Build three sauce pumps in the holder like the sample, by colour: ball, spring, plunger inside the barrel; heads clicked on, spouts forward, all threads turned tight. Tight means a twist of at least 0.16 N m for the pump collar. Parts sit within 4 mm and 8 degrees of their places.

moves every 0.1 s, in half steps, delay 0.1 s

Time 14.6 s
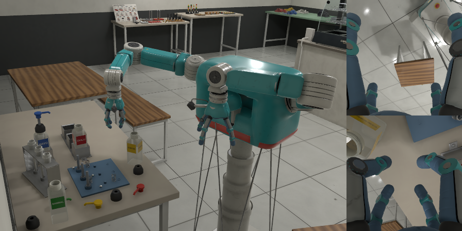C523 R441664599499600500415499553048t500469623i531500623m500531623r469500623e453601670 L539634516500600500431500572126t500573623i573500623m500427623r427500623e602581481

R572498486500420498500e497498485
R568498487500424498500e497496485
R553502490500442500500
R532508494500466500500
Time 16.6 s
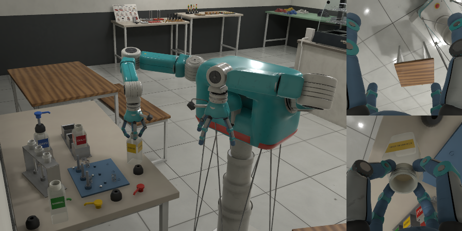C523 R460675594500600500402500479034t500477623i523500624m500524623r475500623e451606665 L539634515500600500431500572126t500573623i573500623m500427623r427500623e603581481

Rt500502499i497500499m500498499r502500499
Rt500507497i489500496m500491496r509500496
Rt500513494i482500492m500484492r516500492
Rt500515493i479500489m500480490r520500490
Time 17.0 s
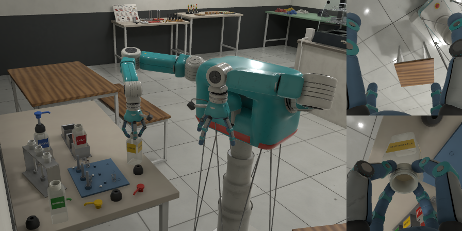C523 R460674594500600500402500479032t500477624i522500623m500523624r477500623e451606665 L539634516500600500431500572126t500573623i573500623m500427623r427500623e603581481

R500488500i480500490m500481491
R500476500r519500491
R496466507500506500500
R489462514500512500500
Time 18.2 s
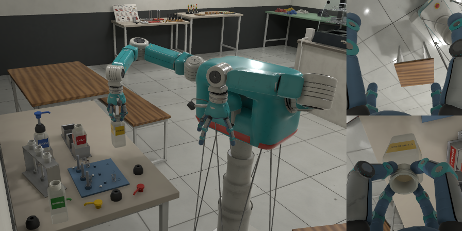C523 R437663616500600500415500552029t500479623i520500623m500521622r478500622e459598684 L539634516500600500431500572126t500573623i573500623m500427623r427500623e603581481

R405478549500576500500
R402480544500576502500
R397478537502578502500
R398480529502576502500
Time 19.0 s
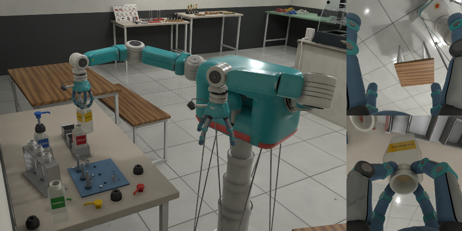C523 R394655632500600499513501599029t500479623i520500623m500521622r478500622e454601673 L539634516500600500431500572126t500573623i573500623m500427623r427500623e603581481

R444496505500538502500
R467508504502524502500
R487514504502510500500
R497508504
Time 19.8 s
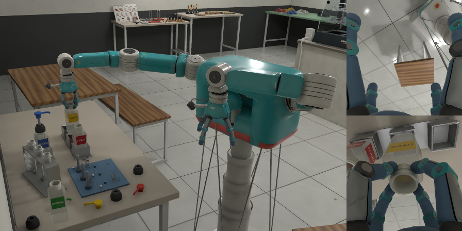C523 R381657633500600500542500591029t500479623i520500623m500521622r478500622e450605655 L539634516500600500431500572126t500573623i573500623m500427623r427500623e603581481

hold
R502506500
R504516499
R504520499
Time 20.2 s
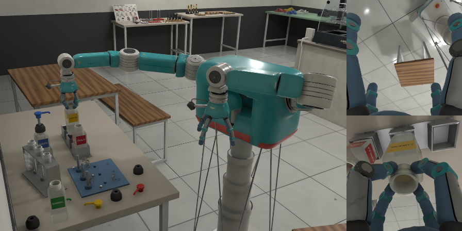C523 R381657633500600500542500591029t500479623i520500623m500521622r478500622e450606656 L539634515500600500431500572126t500573623i573500623m500427623r427500623e603581481

R502522500
R502532500
R502540500
R502542500
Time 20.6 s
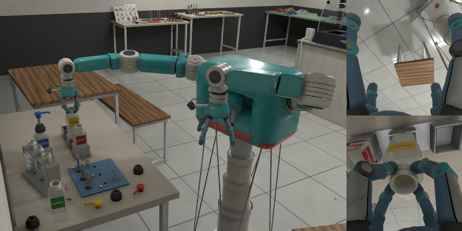C523 R381663633500600500542500591029t500479623i520500623m500521622r478500622e450608657 L539634516500600500431500572126t500573623i573500623m500427623r427500623e602581481

R500538500
R502530502
R502518502
R502508502
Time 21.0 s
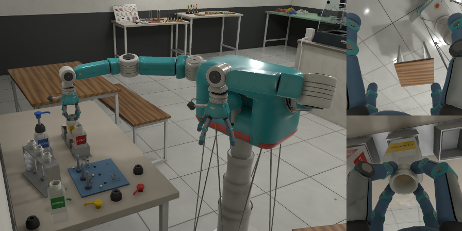C523 R381672633500600500542500591029t500479623i520500623m500521622r478500622e450613656 L539634515500600500431500572126t500573623i573500623m500427623r427500623e603581481

R500500500
hold
hold
Rt500510495i485499493m500486494r514499494
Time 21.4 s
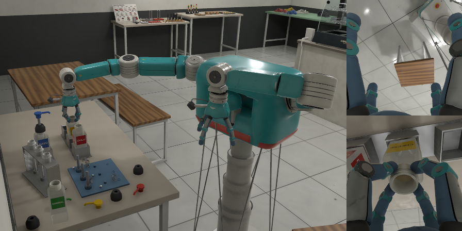C523 R381674633500600500542500591030t500479623i521500623m500522623r477500622e450613656 L539634516500600500431500572126t500573623i573500623m500427623r427500623e603581481

Rt500504498i495500498m500495498r505500498
Rt500499500i501500500m500501500r499500500
R502496500t500498500i502500500m500502500r498500500
R502486500t500497500i503500500m500503500r497500500
R502472500t500496500i504500500m500504500r496500500
R504450501t500495500i506500500m500505500r495500500
R513436498r497500500
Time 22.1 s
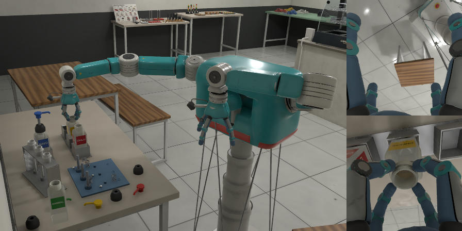C523 R381670632500600500542500591038t500475623i524500623m500526623r474500623e450612657 L539634516500600500431500572126t500573623i573500623m500427623r427500623e603581481

R534438490t500497500
R558450483t500498500i503500500m500502500r499500500
R578454479e521456571
R587456474t500499500r498500500e523458562
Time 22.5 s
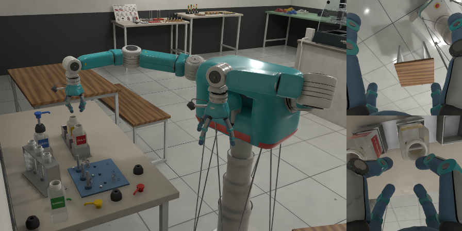C523 R390658630499600500542500591045t500471623i529500623m500529623r471500623e452604666 L539634516500600500431500572126t500573623i573500623m500427623r427500623e602581481

R591458471
R592458469498498498500t500499500i501500500m500501500
R592456469
R591456471t500499500i501500500m500501500r499500500
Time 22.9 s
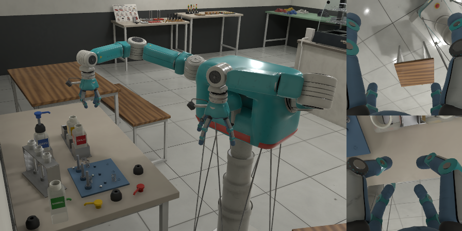C523 R409649623499600500542501591047t500470623i530500623m500530623r470500623e456596678 L539634516500600500431500572126t500573623i573500623m500427623r427500623e602581481

R592456469
R591458471t500499500i501500500m500501500
R585460474
R576464478
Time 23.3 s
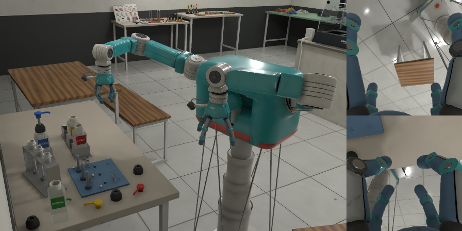C523 R429640617500600500542500591048t500469623i531500623m500531623r469500623e459592682 L539634516500600500431500572126t500573623i573500623m500427623r427500623e602581481

R553474482
R533484490
R515490495
R506494499
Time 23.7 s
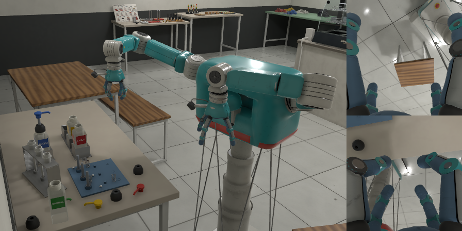C523 R439636613500600500542500591049t500469623i531500623m500531623r469500623e460590683 L539634516500600500431500572126t500573623i573500623m500427623r427500623e602581481

hold
hold
hold
B496500501
B488500502
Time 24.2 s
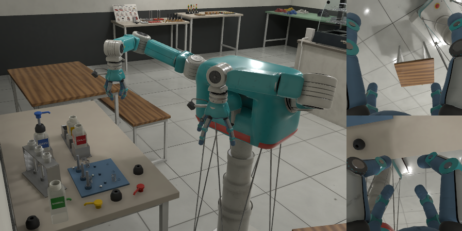C523 R439636613500600500542500591049t500469623i531500623m500531623r469500623e460590683 L539634516500600500431500572126t500573623i573500623m500427623r427500623e603581481

B479500503
B471500505
B463500507
B455500508
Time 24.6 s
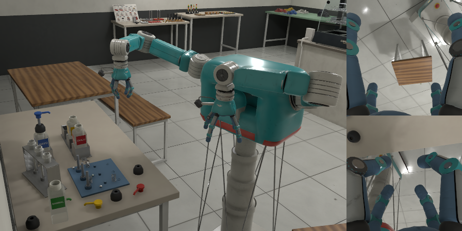C523 R447636620500600500541500591049t500469623i531500623m500531623r469500623e466590688 L547634523500600500430500572126t500573623i573500623m500427623r427500623e609581487

B448500509
B442500510
B437500511
B434500512
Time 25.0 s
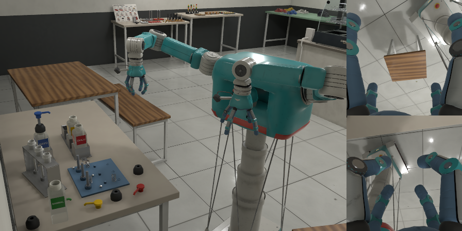C523 R463636634500600500539500592049t500469623i531500623m500531623r469500623e480590701 L565634538500600500429500570126t500573623i573500623m500427623r427500623e627581503

B431500513
B429500514
B430500515
B431500516
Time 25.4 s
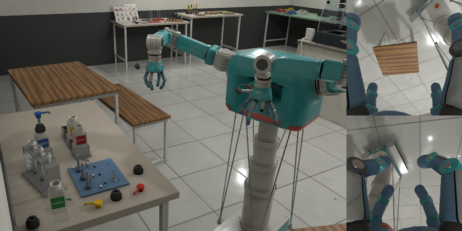C523 R483636652500600500537500593049t500469623i531500623m500531623r469500623e498590720 L587634559500600500427500569126t500573623i573500623m500427623r427500623e650581525

B434500516
B438500516
B442500516
B449500516
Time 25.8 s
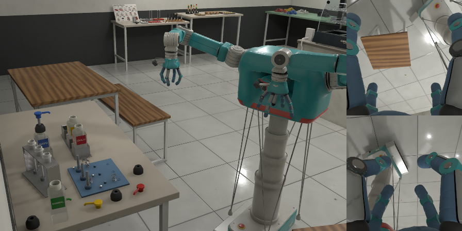C523 R502636670500600500535500594049t500469623i531500623m500531623r469500623e516590739 L608634580500600500426500567126t500573623i573500623m500427623r427500623e672581547

B456500516
B463500515
B471500514
B480500513
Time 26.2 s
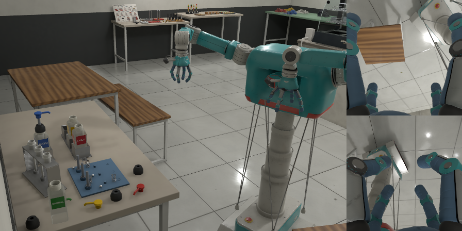C523 R514636681500600500534500594049t500469623i531500623m500531623r469500623e528590751 L622634593500600500425500566126t500573623i573500623m500427623r427500623e687581562

B489500511
B497501506
B503501496
B506501484
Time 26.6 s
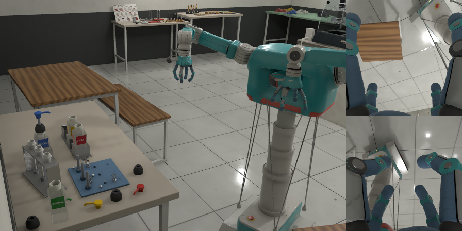C523 R516636682500600500532500595049t500469623i531500623m500531623r469500623e530590753 L625634595500600500424500565126t500573623i573500623m500427623r427500623e693581567

B509501470
R501498504 L500498502 B513500458
R499498504500502500500 B516499449
B518497442
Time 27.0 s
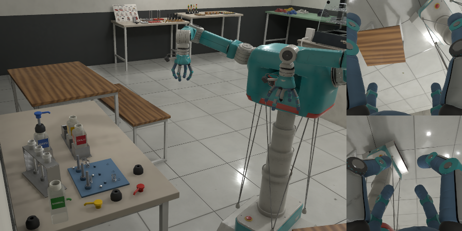C523 R514635689500600500539500592049t500469623i531500623m500531623r469500623e532590757 L616634594500600500429500570126t500573623i573500623m500427623r427500623e683581562

B521496435
R501498504 L500498502 B523494433
L498498502 B525492434
B526489436
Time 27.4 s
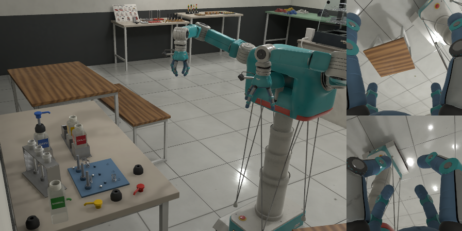C523 R512636713500600500558500581049t500469623i531500623m500531623r469500623e543590774 L591634598500600500445500584126t500573623i573500623m500427623r427500623e653581553

R498498500 B527487442
B528485443
B529483440
B528481439
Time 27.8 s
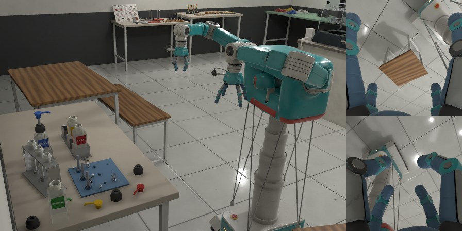C523 R514636738500600500576500565049t500469623i531500623m500531623r469500623e559590790 L563634607500600500467500594126t500573623i573500623m500427623r427500623e612581549

L500498502 B527479440
B527476446
B527474449
B526472452
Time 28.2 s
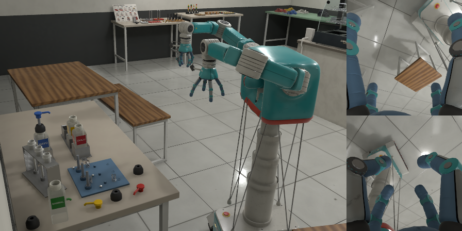C523 R521636761500600500589500545049t500469623i531500623m500531623r469500623e578590801 L539634622500600500490500599126t500573623i573500623m500427623r427500623e572581554

B526471456
B525469464
R498498500 B523468470
B520466478
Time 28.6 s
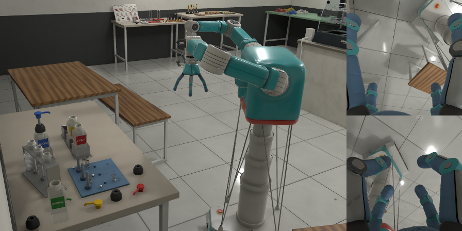C523 R530636777500600500596500528049t500469623i531500623m500531623r469500623e595590807 L522634638500600500509500600126t500573623i573500623m500427623r427500623e541581566

B517465487
B513464496
B509463505
R502496498 L507496497 B505462513
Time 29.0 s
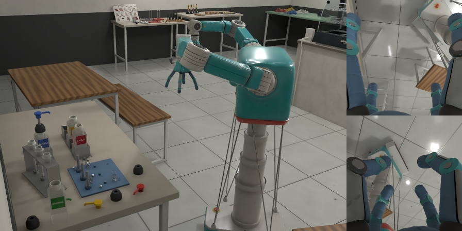C523 R534636785500600500598500519049t500469623i531500623m500531623r469500623e603590808 L513634647500600500518500598126t500573623i573500623m500427623r427500623e523581575

B506462517
R501496496500498500500 B511463508
B520463513
L493500503 B529463521
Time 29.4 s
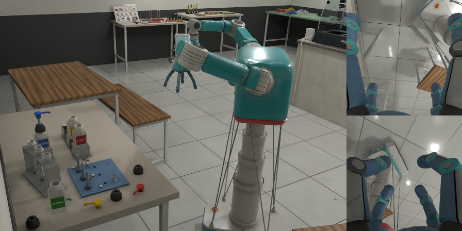C523 R532635786500600500598501519049t500469623i531500623m500531623r469500623e601590809 L511634648499600500519500598126t500573623i573500623m500427623r427500623e520581576

B537464524
B544465525
B550466527
B556467529
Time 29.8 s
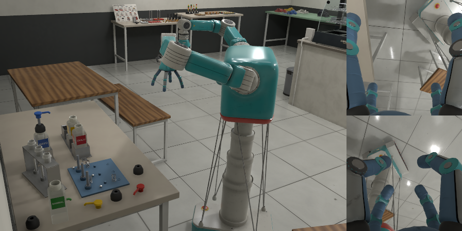C523 R516635789500600500598500519049t500469623i531500623m500531623r469500623e587590812 L494634651500600500519500598126t500573623i573500623m500427623r427500623e505581579

B562469531
B567470533
B569472534
R502498498 B572474534
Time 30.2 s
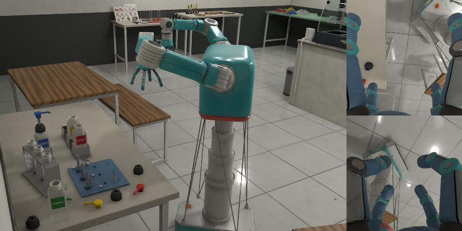C523 R492636793500600500598500520049t500469623i531500623m500531623r469500623e561590816 L471634655500600500518500598126t500573623i573500623m500427623r427500623e480581583

B573476534
L500498498 B572477534
B572479534
B568481534
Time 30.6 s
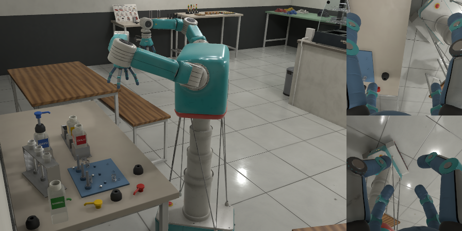C523 R456636797500600500598500521049t500469623i531500623m500531623r469500623e528590821 L438634659500600500516500599126t500573623i573500623m500427623r427500623e452581586

B565482533
R504496499 B560484532
B555485532
B547486532
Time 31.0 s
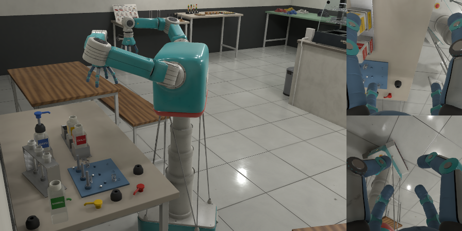C523 R429636800500600500597500523049t500469623i531500623m500531623r469500623e500590825 L413634661500600500515500599126t500573623i573500623m500427623r427500623e427581589

B541487531
B533487530
B525488529
B516488529
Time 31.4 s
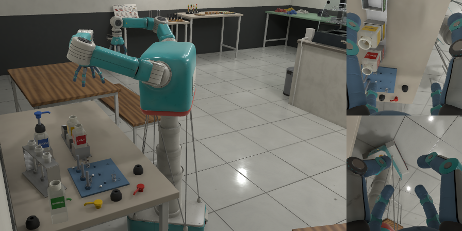C523 R412636801500600500597500524049t500469623i531500623m500531623r469500623e482590828 L398634663500600500514500599126t500573623i573500623m500427623r427500623e411581591

hold
hold
R506496501
L502498502
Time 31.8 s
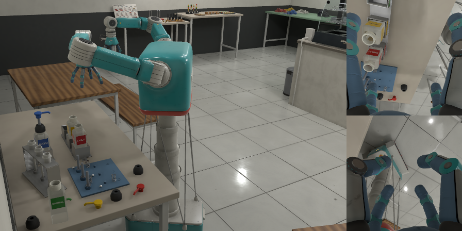C523 R405636798500600500596500529049t500469623i531500623m500531623r469500623e471590828 L397634658500600500509500600126t500573623i573500623m500427623r427500623e413581587

hold
hold
hold
hold
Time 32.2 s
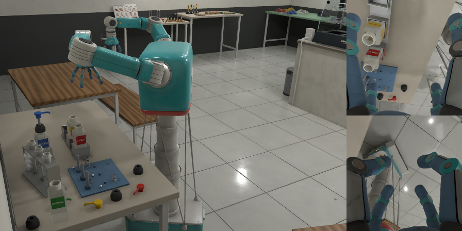C523 R405636798500600500596500529049t500469623i531500623m500531623r469500623e471590828 L397634658500600500509500600126t500573623i573500623m500427623r427500623e413581588

L502500488500498500500t500499500i499500500m500501500r501500500 B500500500
L502502470500496500500t500497500i497500500m500503500r503500500
L507506444500494500500t500489503i484500504m500516504r516500504
L507512422500490500500t500497500i497500500m500503500r503500500
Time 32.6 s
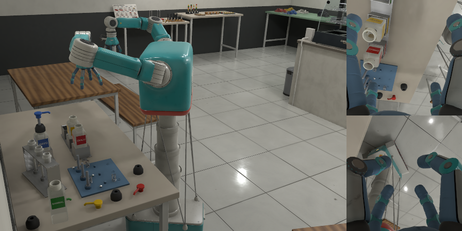C523 R406636798500600500596500529049t500469623i531500623m500531623r469500623e471590828 L398635654500600500507500600126t500571623i570500623m500430623r430500623e414582585

L504516405500488500500t500494501i491500502m500509502r509500502
L506516399500488500500t500483502i474500502m500526502r526500502
L508516398500488500500t500499499i500500498m500500498r500500498
L508516398500486500500t500501498i504500497m500496497r496500497e571508430
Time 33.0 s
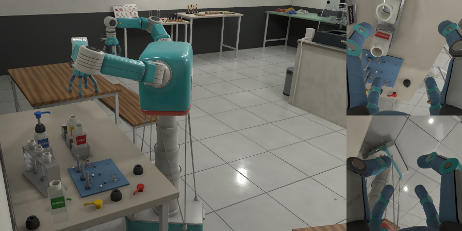C523 R405636798500600500596500529049t500469623i531500623m500531623r469500623e471590828 L398639634500600500498500600097t500557626i553500627m500447627r447500627e424585568

R502498500 L508516398498486500500t500504497i510500496m500490496r490500496e574504437
L508516398498488500500t500493500i491500500m500509500r509500500
L506516397500488500500t500497499i499500499m500501499r501500499
L506516397500486500500t500489501i488500501m500512501r512500501
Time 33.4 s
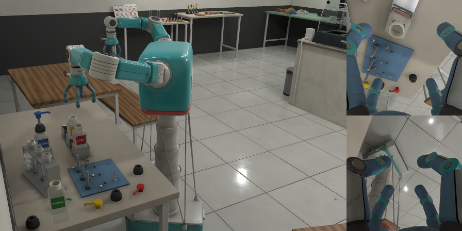C523 R405636798500600499596500529049t500469623i531500623m500531623r469500623e471590828 L399643611500600500488500599100t500558624i556500624m500444624r444500624e440586554

L506516397498486500500t500477498i472500497m500528497r528500497
L506516397498488500500t500498499i498500499m500502499r502500499
L508516398500488500500t500503499i504500499m500496499r496500499
L508516398500486500500t500506500i506500500m500494500r494500500
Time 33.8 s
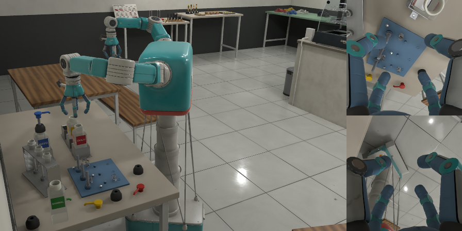C523 R405636798500600500596500529049t500469623i531500623m500531623r469500623e471590828 L400647589500600500478500598074t500546623i542500624m500458624r458500624e456588546

L508516398500486500500i501500500m500499500r499500500
L506516397500488500500t500497500
L506516397498488500500t500496500i494500499m500506499r506500499
L506516397498486500500t500486499i481500497m500519497r519500497
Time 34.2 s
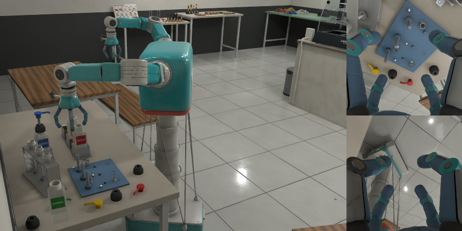C523 R405636798500600500596500529049t500469623i531500623m500531623r469500623e471590828 L400651567500600500469500595081t500548623i547500624m500453624r453500624e468588543

L506516397500486500500t500498500i498500500m500502500r502500500
L508516398500486502500t500485497i482500496m500518496r518500496
L508516398500488502500t500500501i504500501m500496501r496500501
L506516395498488500500t500497501i501500501m500499501r499500501
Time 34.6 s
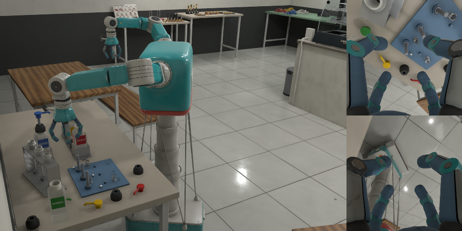C523 R405636798500600500596500529049t500469623i531500623m500531623r469500623e471590828 L401655544500600500459500591057t500537622i533500622m500467622r467500622e473588542

L506516395498486500500
L506516399500486500500t500496500i499500501m500501501r501500501
L506516399500488500500t500491498i487500497m500513497r513500497
L508516400498488500500t500496500i496500500m500504500r504500500
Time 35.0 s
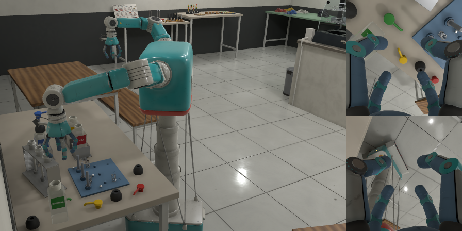C523 R405636798500600500596500529049t500469623i531500623m500531623r469500623e471590828 L402659522500600501450500587059t500536623i536500623m500464623r464500623e471590542

L508516408498488500500t500492498i490500497m500510497r510500497
L508514420500490500500t500490498i488500497m500512497r512500497
L504514448500494502500t500501501i502500501m500498501r498500501e467514502
L501516474498496502500t500504501
